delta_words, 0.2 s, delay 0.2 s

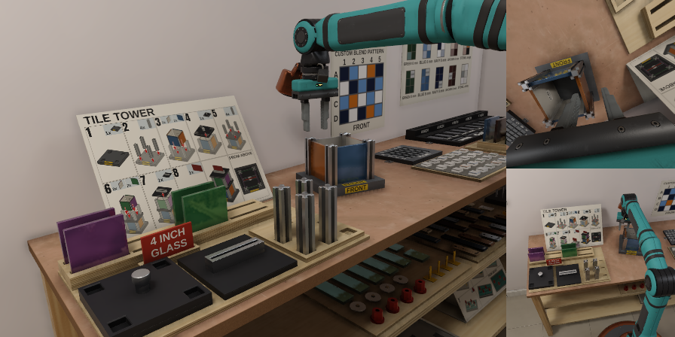R 154 188 1063, 0 100 0, -95 0 -32, 40. Base. Camera 371, -1 27 96, 100 5 0

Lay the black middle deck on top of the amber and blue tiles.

R left 62 up 2 near 102 cw 11
